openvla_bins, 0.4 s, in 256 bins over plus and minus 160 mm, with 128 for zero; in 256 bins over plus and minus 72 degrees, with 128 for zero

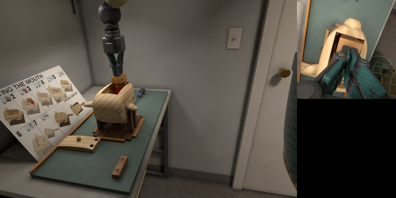R -135 -123 845, 7 89 45, 97 5 -24, 3. Base. Camera 1329, -4 -91 -42

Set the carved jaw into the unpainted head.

129 155 140 128 128 128 0 128 128 128
